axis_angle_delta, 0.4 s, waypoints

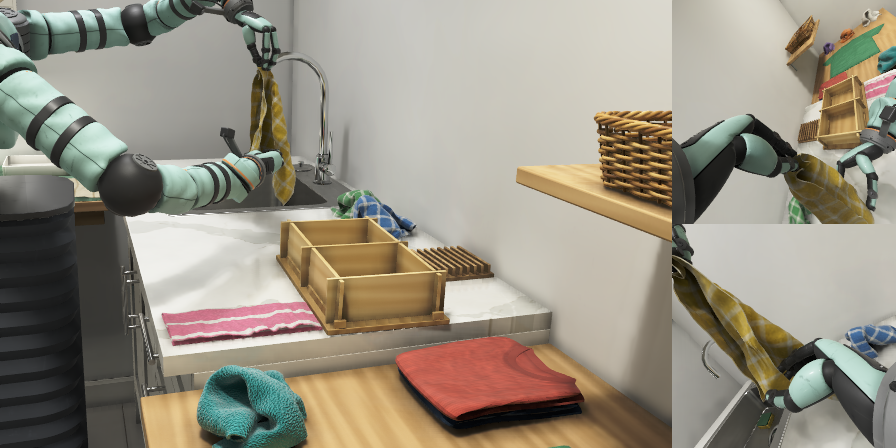R 527 6 169, -5 100 -3, 100 5 0, 22, tips 13 22 104, 18 56 105, 3 57 105. L 535 2 353, 11 -14 -98, -63 75 -18, 0, tips 12 -32 105, 18 -44 106, 4 -43 106. Base. Camera 167 -1450 443, 33 90 -27, 94 -34 3

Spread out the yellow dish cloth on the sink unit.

right position: 0.0 0.0 0.0; gripper: 0.7; thumb: 0.0 0.8 0.0; index: 0.0 -0.8 0.0; middle: 0.0 -0.8 0.0
left position: 0.0 0.0 0.0; thumb: 0.2 -1.4 -0.5; index: -0.1 0.9 -0.3; middle: 0.0 0.4 -0.2
base: 0.0 0.0 0.0
